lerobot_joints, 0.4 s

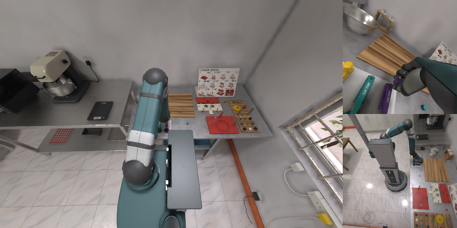R joints 101 53 122 -36 4, -16 -481 84, 3 -7 -100, -24 -97 6, 7, tips 15 37 124, 25 60 125, 5 58 124. Torso joints 779. Base. Head -90 53. Camera -60 99 922, 0 -60 -80, -100 0 0
{"j1.pos": 101.0, "j2.pos": 53.5, "j3.pos": 122.0, "j4.pos": -36.0, "j5.pos": 3.9, "grip.pos": 7, "thumb_x.pos": 15.0, "thumb_y.pos": 36.6, "thumb_z.pos": 123.5, "index_x.pos": 24.7, "index_y.pos": 59.8, "index_z.pos": 125.0, "middle_x.pos": 5.1, "middle_y.pos": 57.7, "middle_z.pos": 124.5, "t1.pos": 778.8, "forward.pos": 0.0, "left.pos": 0.0, "turn_left.pos": 0.0, "pan.pos": -90.1, "tilt.pos": 53.0}

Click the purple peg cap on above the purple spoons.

{"j1.pos": 101.1, "j2.pos": 55.9, "j3.pos": 120.7, "j4.pos": -37.2, "j5.pos": 4.1, "grip.pos": 0, "thumb_x.pos": 18.8, "thumb_y.pos": 64.5, "thumb_z.pos": 110.6, "index_x.pos": 21.5, "index_y.pos": 45.3, "index_z.pos": 119.3, "middle_x.pos": 5.1, "middle_y.pos": 44.0, "middle_z.pos": 117.5, "t1.pos": 778.8, "forward.pos": 0.0, "left.pos": 0.0, "turn_left.pos": 0.0, "pan.pos": -90.1, "tilt.pos": 53.0}
